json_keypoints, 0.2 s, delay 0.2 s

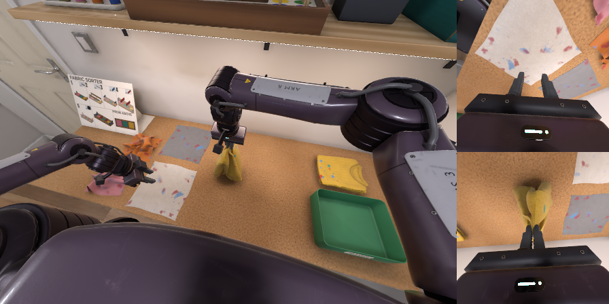R 486 111 240, 21 0 -98, 0 100 0, 4. L 325 412 131, 26 -17 -95, 75 65 9, 36. Base. Camera 125 23 711, 57 15 -81, 26 -97 0
{"right": {"points": [460.8, 110.7, 357.5, 486.2, 98.9, 240.3, 486.1, 122.4, 240.2]}, "left": {"points": [293.7, 432.9, 245.1, 346.0, 430.8, 133.6, 303.7, 394.2, 128.6]}, "base": [0.0, 0.0, 0.000]}

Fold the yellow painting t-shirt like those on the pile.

{"right": {"points": [460.8, 110.5, 357.7, 486.2, 99.4, 240.4, 486.1, 121.7, 240.4]}, "base": [-0.2, 0.1, 0.000]}
